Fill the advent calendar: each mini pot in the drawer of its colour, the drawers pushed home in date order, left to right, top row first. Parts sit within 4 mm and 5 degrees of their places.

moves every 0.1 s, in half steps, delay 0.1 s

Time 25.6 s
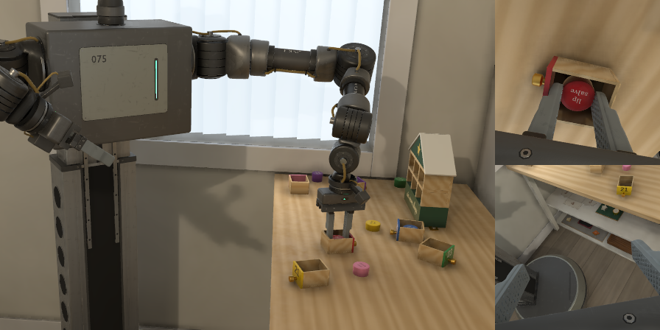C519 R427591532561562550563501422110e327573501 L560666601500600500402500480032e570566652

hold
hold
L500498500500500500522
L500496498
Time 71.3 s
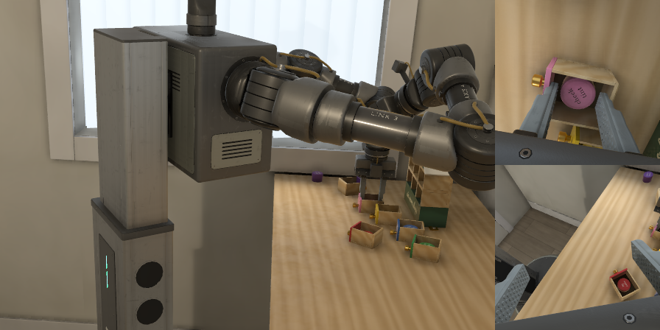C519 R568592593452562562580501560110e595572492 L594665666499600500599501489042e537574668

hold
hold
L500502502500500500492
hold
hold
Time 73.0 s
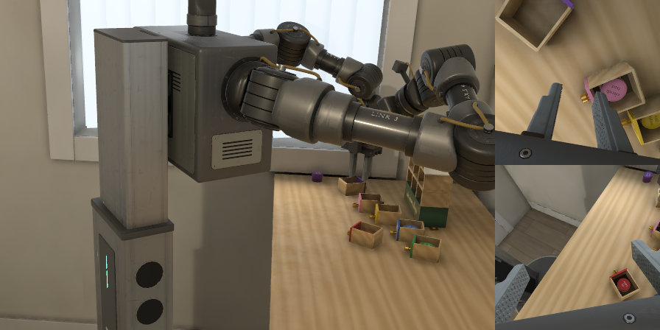C519 R568592594452562562580501560110e595572492 L585652679500600500565500424034e529557690

L463498550500588500500
L462498552500588500500e470484543
L462498552500588502500e465494549
L462500552500586502500e466496545
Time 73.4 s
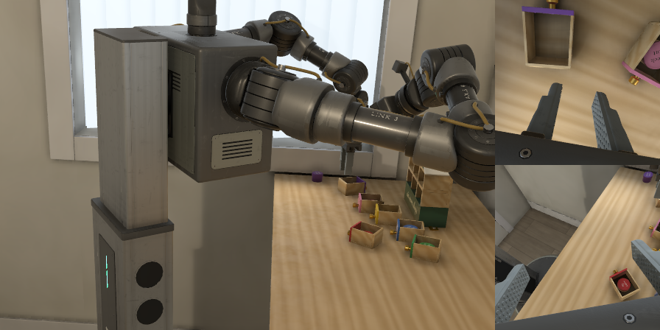C519 R568591593452562562580501560110e595572492 L576651691500600500499500400034e521552702

L462500552500588500500e464496544
L463498550500588500500e464498542
L463496550500588500500e462500542
L462498552500586502500e465500536
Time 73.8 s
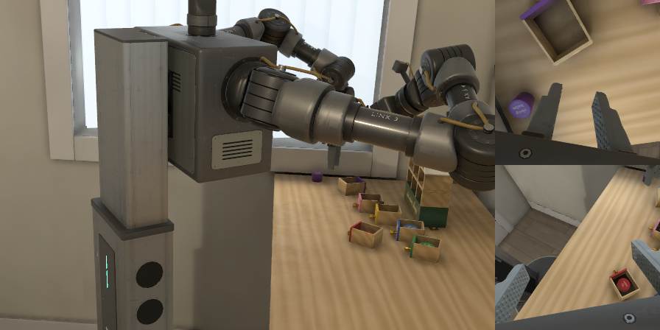C519 R568591593452562562580501560110e595572492 L569651700500600500447500415034e516551709

L468500563500574502500e465504534
L478504577500558500500e470510529
L488516577500536500500
L498530567
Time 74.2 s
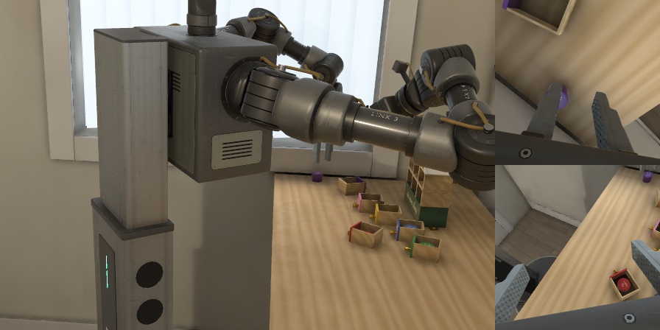C519 R568592593452562562580501560110e595572492 L562652716500600500410500457034e508553717

L502538545e501544504
L502538523500500500500
L501526508
hold
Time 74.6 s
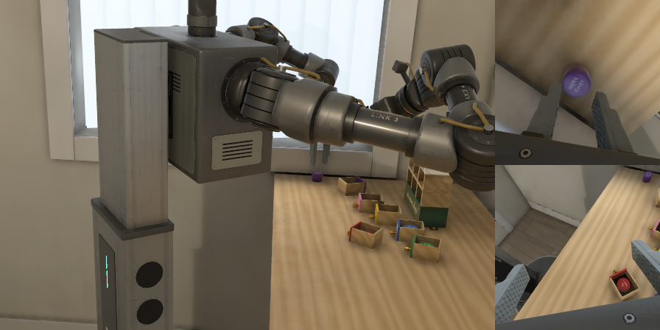C519 R568592593452562562580501560110e595572492 L562659724499600500408499460034e509560717

hold
hold
L500500500
L498506500500500500520
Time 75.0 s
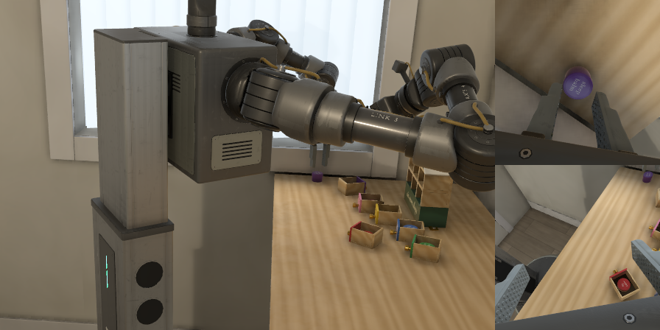C519 R568592593452562562580501560110e595572492 L562660724499600500408499460034e509560717

L498518500
L498528500
L500532500500500498500
L500526502
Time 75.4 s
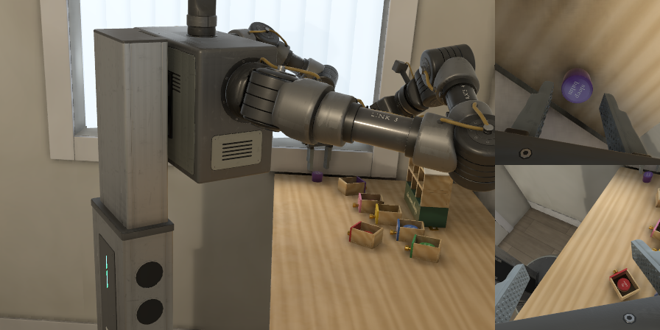C519 R568592593452562562580501560110e595572492 L562664724499600500408499460054e509564717

L498514502
hold
hold
L500500498500500500460
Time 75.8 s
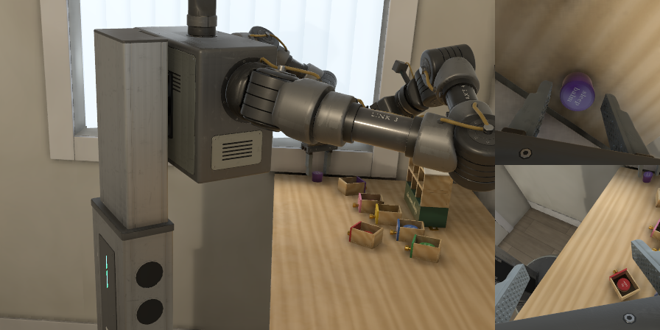C519 R568592593452562562580501560110e595572492 L562666724500600500408500460054e509565717

L500500498500500500460
L500500500500500500460
L500498500500500500460
L500498500500500500463
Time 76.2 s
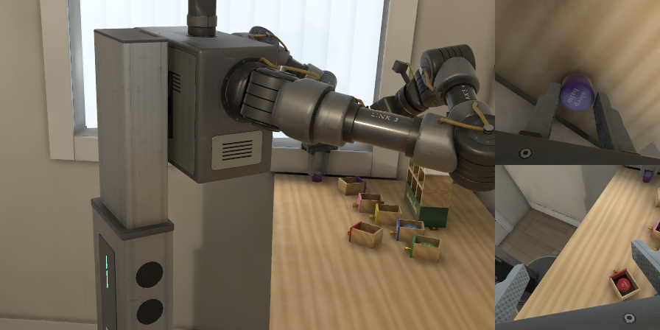C519 R568592593452562562580501560110e595572492 L562666724500600500408500460034e509565717

hold
hold
L500484500
L500464500
L500442498
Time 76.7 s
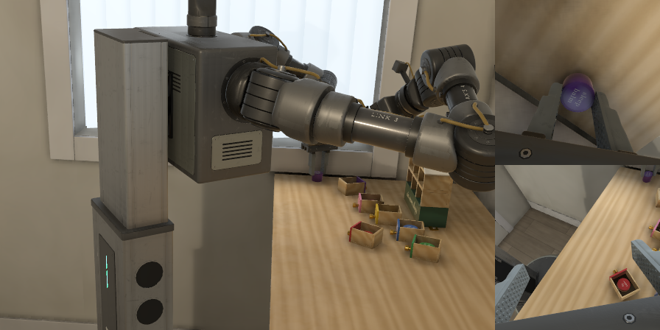C519 R568592594452562562580501560110e595572492 L562664724500600500408500460033e508562717

L497428491
L496438465
L498464433
L531484418500504498500
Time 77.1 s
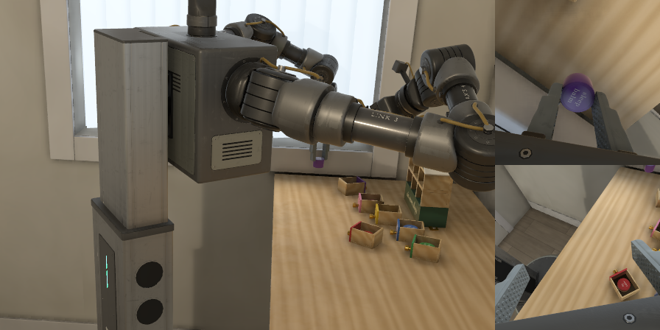C519 R568592593452562562580501560110e595572492 L562652719501600500408501460033e506554718

L574492424503510494500
L605494435503512494500
L617496446503514492500
L588510465503510492500
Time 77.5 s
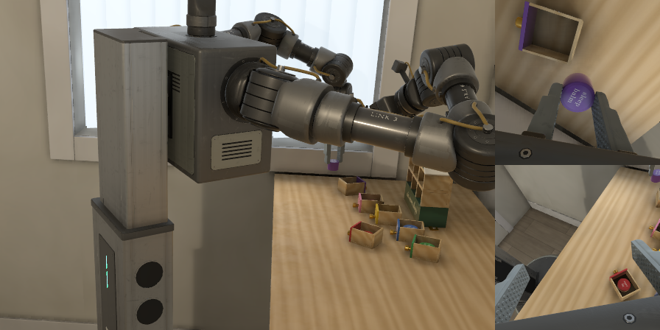C519 R568592593452562562580501560110e595572492 L578650704503600501406504466033e521556703

L541528485501506494500
L510526500
hold
hold
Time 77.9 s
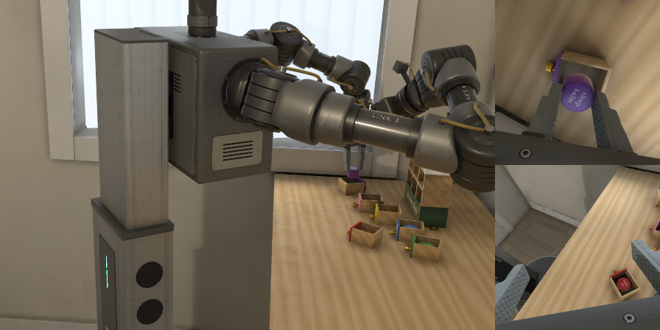C519 R568591594452562562580501560110e595572492 L587654701507600502405507470033e525560698

hold
hold
L500528500502500500500
L498552500
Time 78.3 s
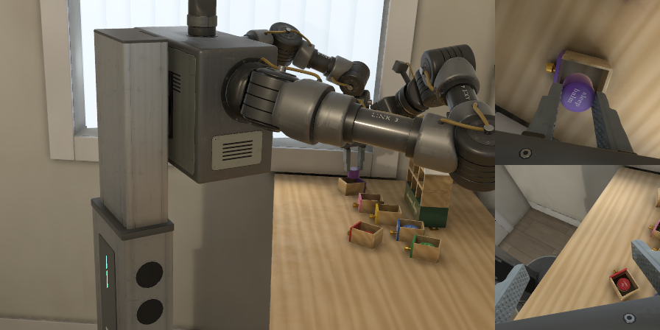C519 R568592593452562562580501560110e595572492 L587654701507600502405507470033e525561698

L498550498499500504500
L498526500499500506500
L498514500498500510500
L498510500496500509500
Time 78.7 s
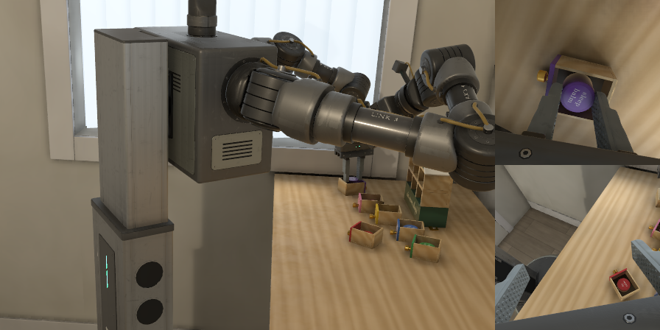C519 R568592594452562562580501560110e595572492 L586663701503600502405504470033e528567693

hold
L502502500500500502500
hold
hold
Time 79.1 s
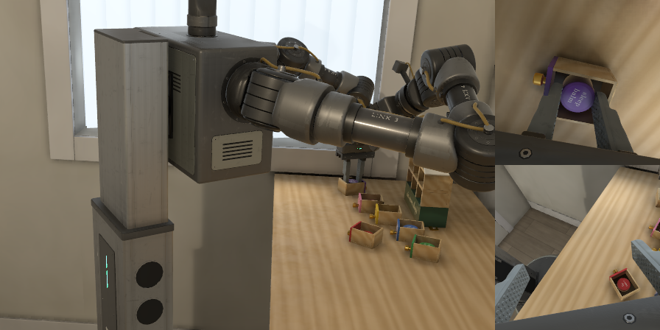C519 R568592594452562562580501560110e595572492 L586664700500600500405500470033e530569689

L498498500
hold
hold
L500498502500500500521
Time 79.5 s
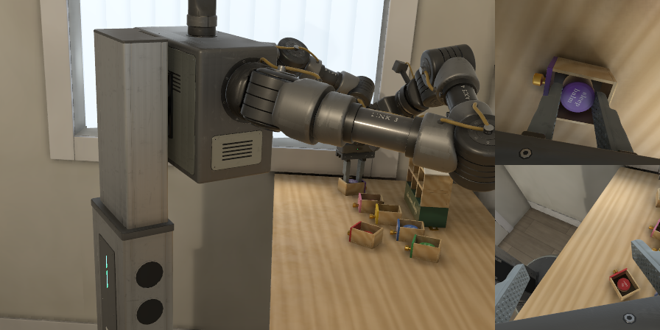C519 R568592593452562562580501560110e595572492 L586664700500600501405500470033e529569690

L500496500
L500494500
L500494500
L500492500500494500500
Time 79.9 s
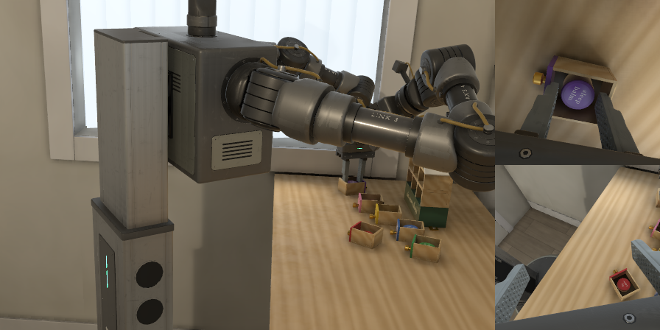C519 R568592593452562562580501560110e595572492 L586664700500600501405500470041e530569690

L500490498500484500500
L501492496500470500500
L501496492500456500500
L499498492500446500500
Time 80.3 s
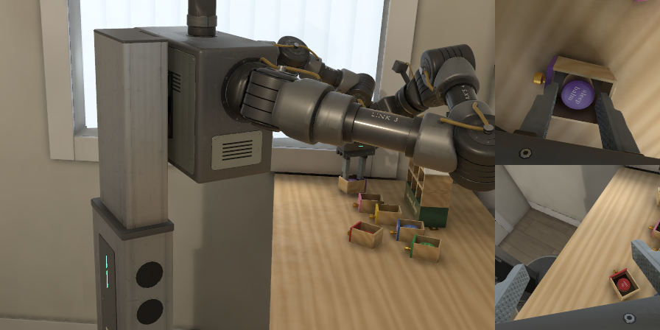C519 R568592593452562562580501560110e595572492 L586662700500600500408500460042e529568690

L500498490500442500500
L500500490500438500500
L502500488500436500500
L502500490500434500500
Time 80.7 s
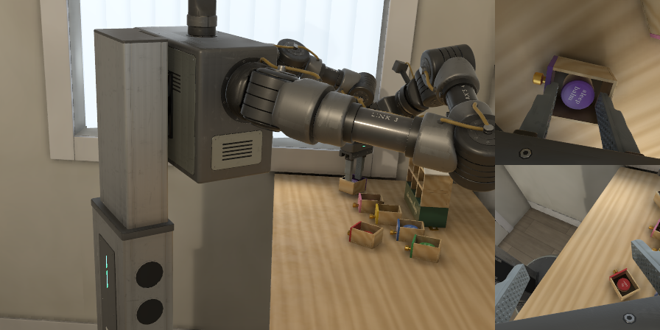C519 R568592593452562562580501560110e595572492 L587662698499600500433500426042e530570689

L502500490500432500500
L500500490500428500500
L500500488500426500500
L502498488500424500500e498500498
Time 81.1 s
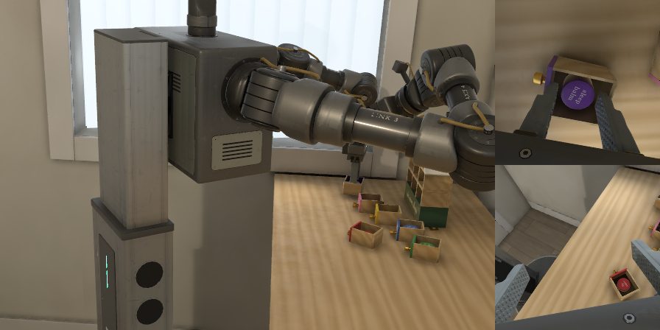C519 R568592593452562562580501560110e595572492 L587662696499600500483500401042e530573688

L502500486500420500500e498496498
L502498486500420500500e498496498
L500500486500418500500e500502498
L500500488500416500500e498502500
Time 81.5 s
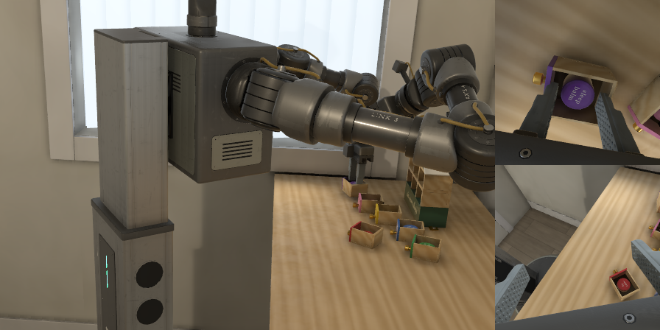C519 R568591593452562562580501560110e595572492 L587662693500600500533500405042e530573688

L500500488500416500500e500498502
L502500488500416500500e500498498
L502500486500416500500e498496498
L500498486500418500500e500498500
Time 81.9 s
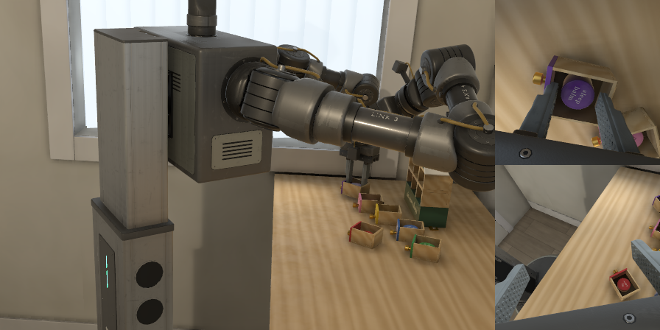C519 R568592593452562562580501560110e595572492 L588662690500600499585500447042e530573687

L500498488500418500500
L500500488500422500500e500496500
L502502488500430500500
L501506492500450500500
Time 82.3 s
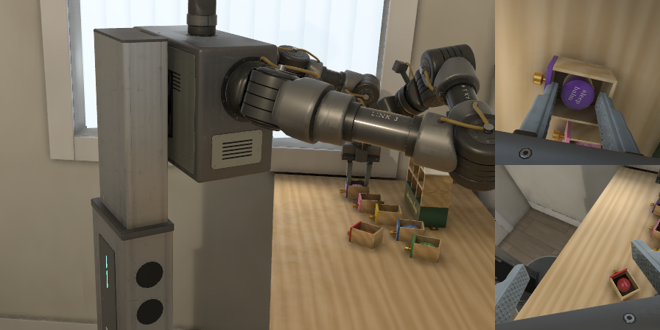C519 R568592594452562562580501560110e595572492 L588662688500600500600500502042e530573687

L499514496500470500500
L498512498
L500504500
hold
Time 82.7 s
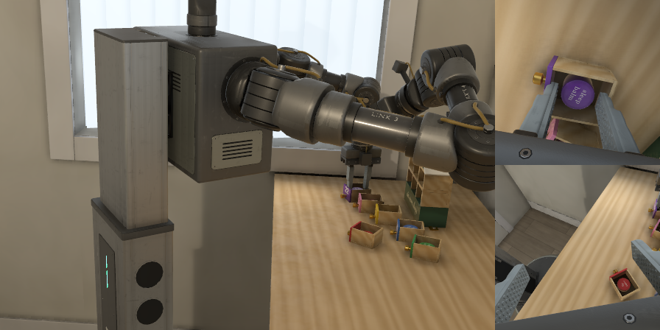C519 R568592593452562562580501560110e595572492 L588664687500600500598500521042e531575686

hold
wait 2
L500502502500500500492
hold
hold
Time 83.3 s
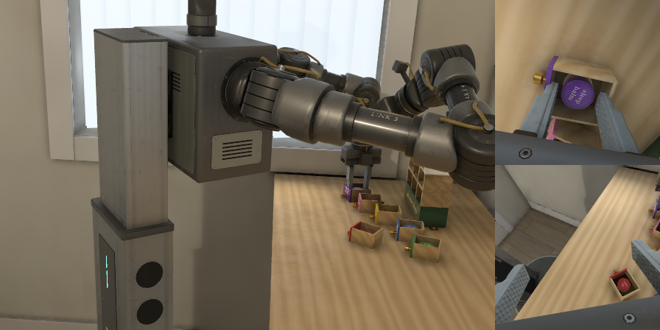C519 R568592593452562562580501560110e595572492 L588664687500600500598500521041e531575686

L500500500
hold
L500482500
L500464498e498464512
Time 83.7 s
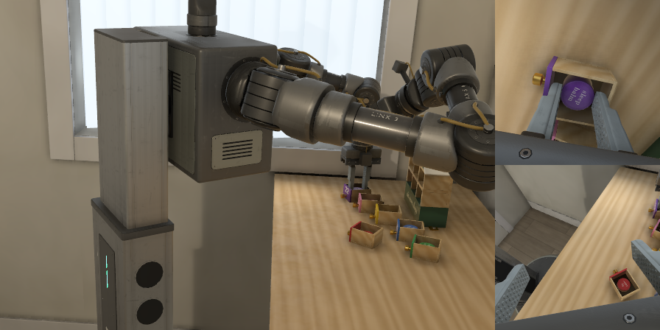C519 R568592593452562562580501560110e595572492 L588664687500600500598500521034e531574687

L497442485508516499500e499436516
L486428465516538503500
L477444445524560500500
L475476435531572497500
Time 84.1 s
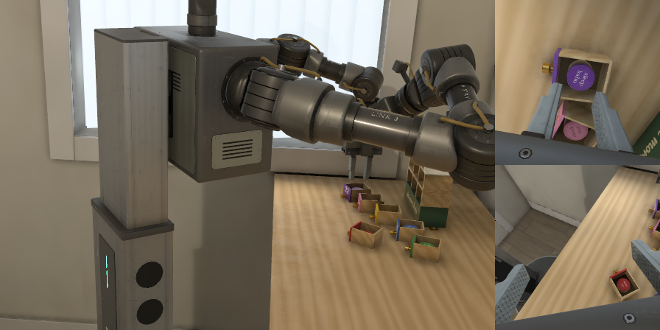C519 R568592594452562562580501560110e595572492 L587652682500600508600499503034e530561689

L474498428534578494500
L474502428534580490500
L475502426531580483500
L473500426528582479500
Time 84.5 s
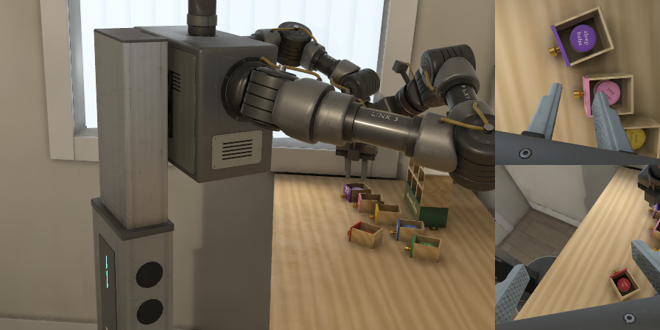C519 R568592593452562562580501560110e595572492 L581651668517595527586500449034e532556685

L473502426523582476500
L472502428519580473500
L474502428515580470500e497504508
L474502428512578470500e489518527
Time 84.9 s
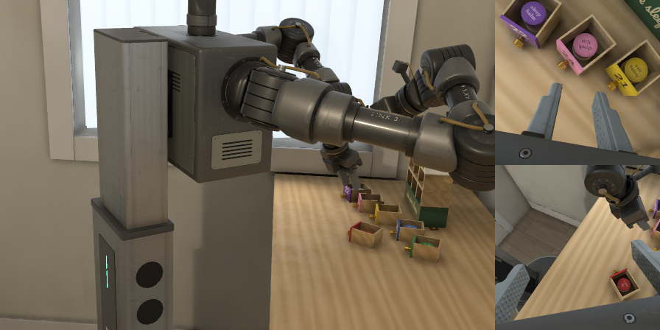C519 R568592593452562562580501560110e595572492 L576651652550584522542500409034e532555685

L478502439505568470500e477526551
L482502452500554476500e463534569
L485502459500546480500
L488498463499540482500
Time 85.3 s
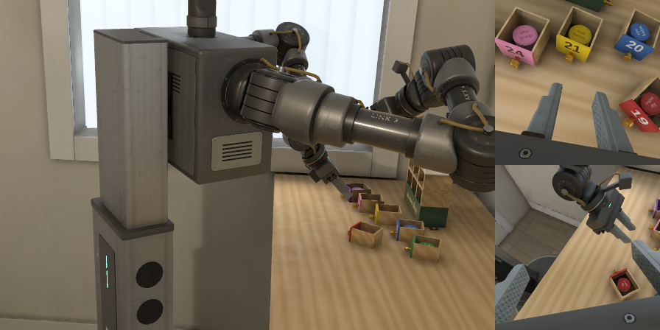C519 R568592593452562562580501560110e595573492 L572651641568573501501500400034e528560692

L489500472497534485500e437570580
L495498481496526489500e443562567
L499498492e467536537
hold
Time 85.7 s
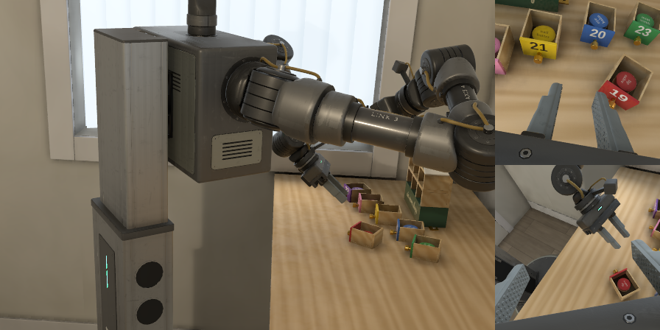C519 R568591594452562562580501560110e595572492 L569651635574565481475500403034e517572708

hold
hold
L499500486500512498500e485522514
L495502469499528496500e474538522
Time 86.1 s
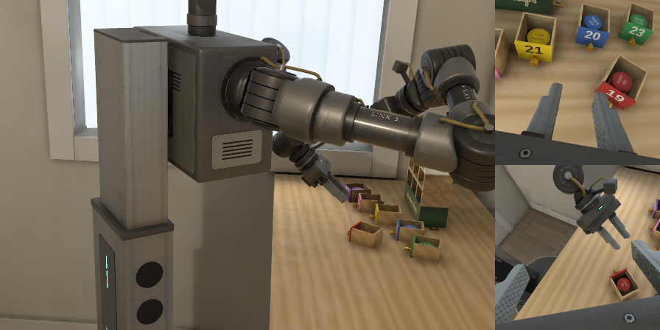C519 R568592593452562562580501560110e595572492 L569651634574565480474500403034e516574709

L496512444497548493500e477542514
L501526427495558493500e492538499
L513556437497544495500e501556482
L522580455498522498500e494588475
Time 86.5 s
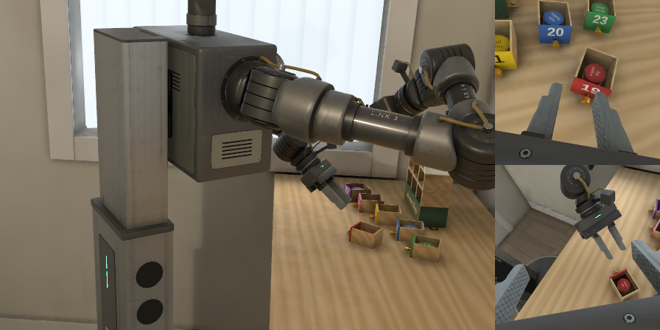C519 R568591594452562562580501560110e595572492 L569655622566561456444500417034e513583709

L518574477e490580478
L510558490500502500500
L505528497
L500512498
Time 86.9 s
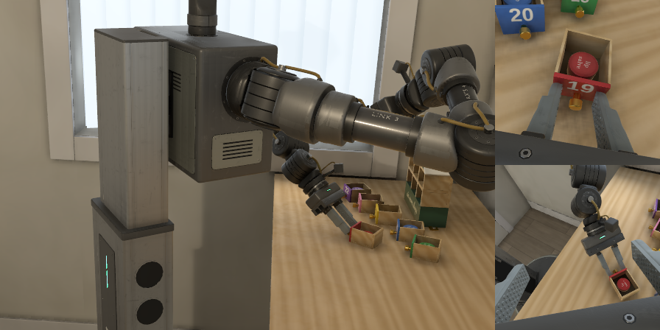C519 R568591594452562562580501560110e595572492 L573669617563561452439500421034e512595705

hold
hold
hold
L500500500500500500466
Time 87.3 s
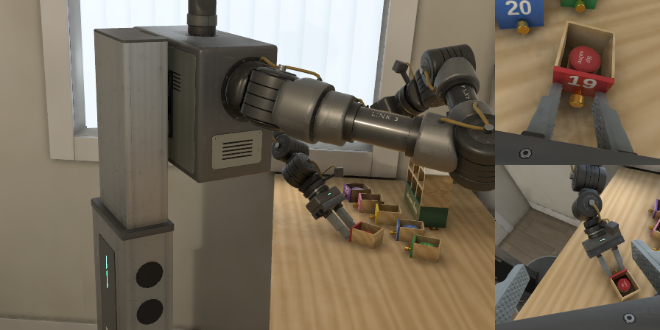C519 R568592593452562562580501560110e595572492 L573669617563561452439500420034e512595705

hold
hold
hold
hold
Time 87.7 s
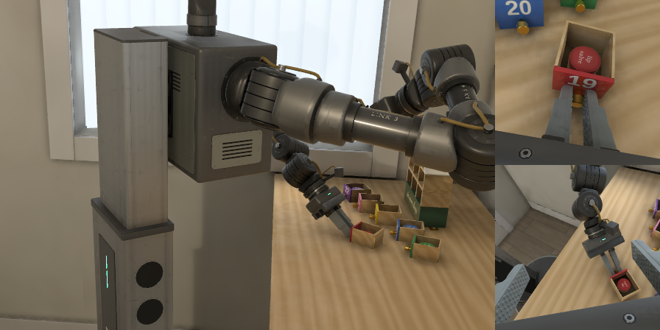C519 R568592593452562562580501560110e595572492 L573669617563561452439500420012e512595705

hold
L500492500498500498500
L500482500
L500462502496500497500
L501442506497498495500
L503434515497496493500
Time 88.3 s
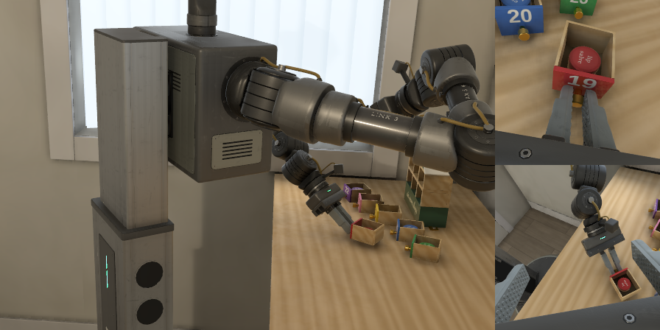C519 R568592593452562562580501560110e595572492 L573666617564559451439500421012e512594706

L508440526497494495500
L516454546496488497500
L525468565496484497500e478472531
L530476585498478498500e474470534
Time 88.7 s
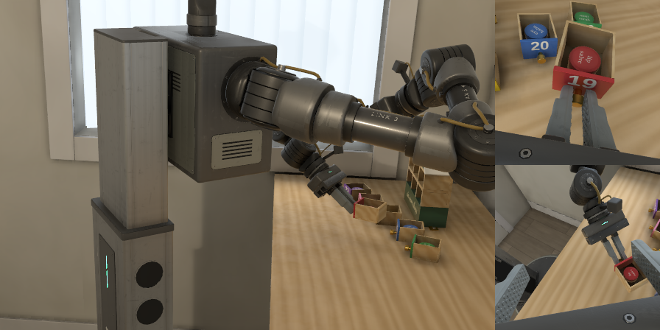C519 R568592593452562562580501560110e595572492 L575653625569556454445500417012e508585714

L534480595500476498500
L536480604500472500500
L536480604500472500500
L536480604500472500500
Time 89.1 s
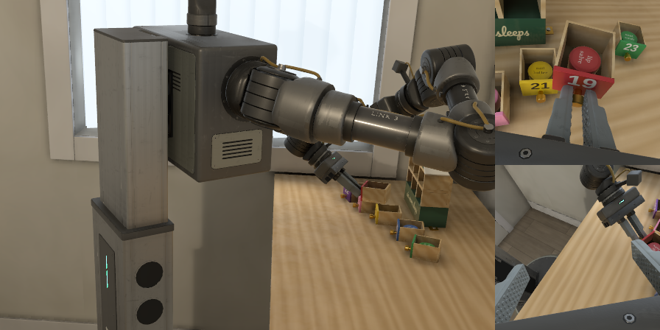C519 R568592593452562562580501560110e595572492 L582648645577555467461500408012e502580720

L537482602500474500500
L537482602500474500500e483474517
L535482600500474500500e487472514
L533484589500476500500
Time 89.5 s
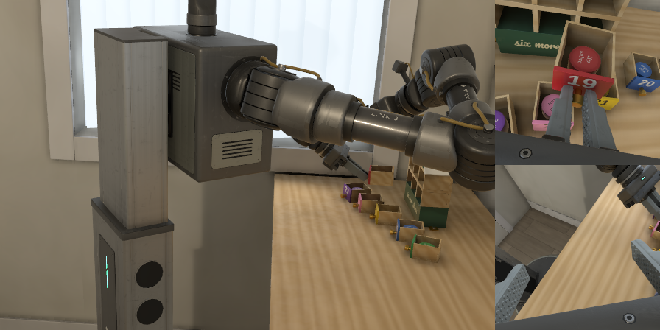C519 R568592593452562562580501560110e595572492 L590645666581555482479500402012e498574724

L528486572500480500500
L525488551502486500500
L525492533502490502500
L527496517501494504500
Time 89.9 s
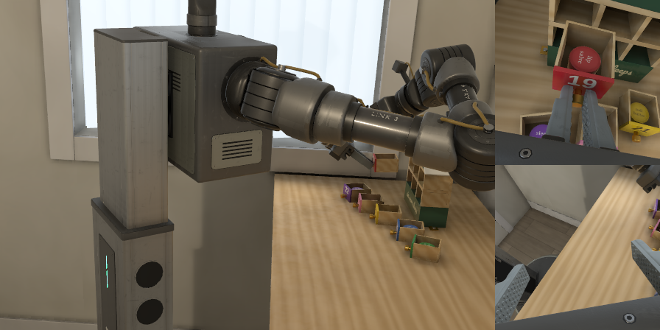C519 R568592594452562562580501560110e595572492 L596642680583556493492500400012e498572725

L531498510501496506500
L528498503501498506500
L522498500501500506500
L514498500
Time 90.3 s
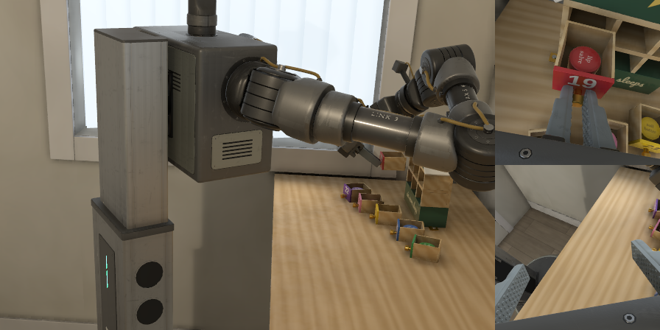C519 R568592593452562562580501560110e595572492 L601642682581559495494500400012e501571722

hold
hold
hold
hold
L515502497500500502500
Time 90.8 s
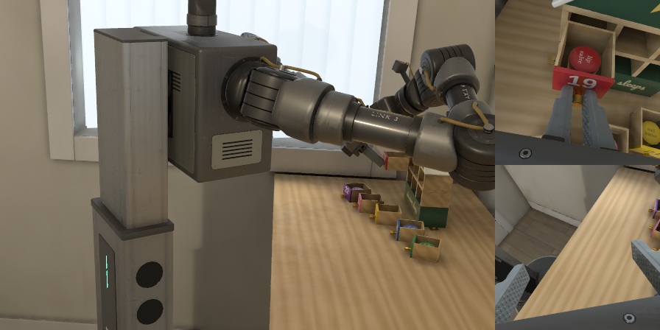C519 R568592593452562562580501560110e595572492 L603642682580560495494500400012e503570721

L534502494
L554502493500500502500
L566500493
L572498495
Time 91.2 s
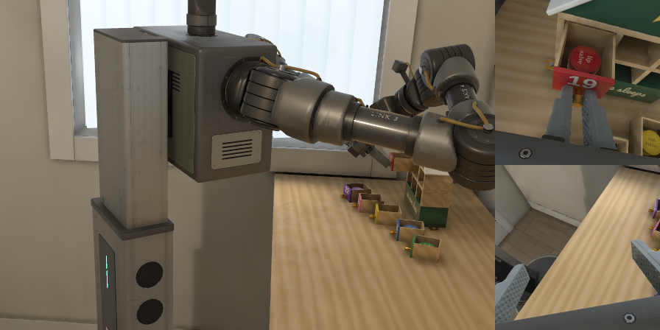C519 R568591594452562562580501560110e595572492 L610642682578562495494500400012e509571716

L574500495
L560502494
L543502496
L531502497
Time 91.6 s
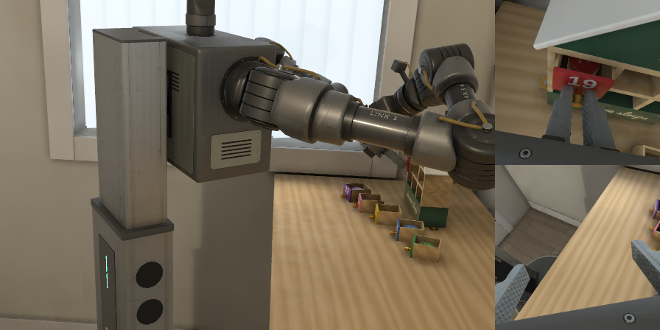C519 R568591593452562562580501560110e595572492 L621642681578562495494500400012e515572709

L529502497
L527504497
L527504497
hold
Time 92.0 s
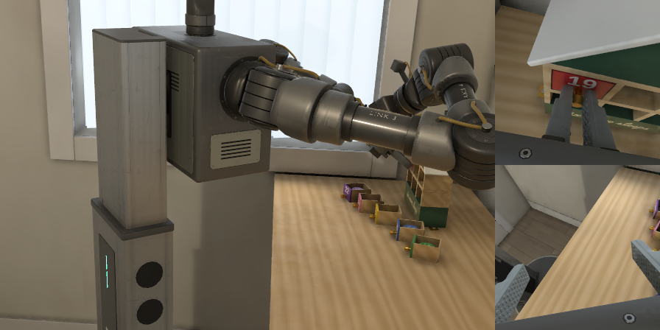C519 R568591594452562562580501560110e595572492 L623642681578562495494500400012e517573708

hold
hold
L513504498500500498522e505496495
L498504498
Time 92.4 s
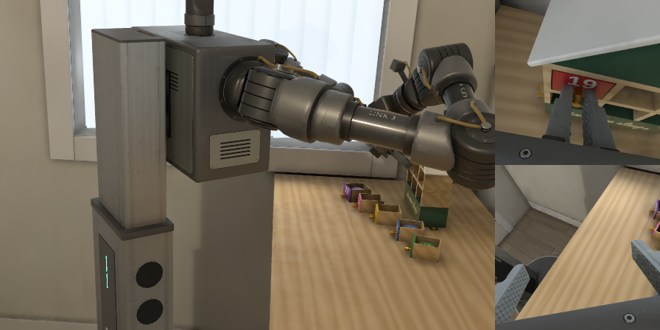C519 R567591594452562562580501560110e595572492 L623642681578562495494500400012e517572707

L482504499
L462504495
L431502486
R495498503 L413506462500502498500
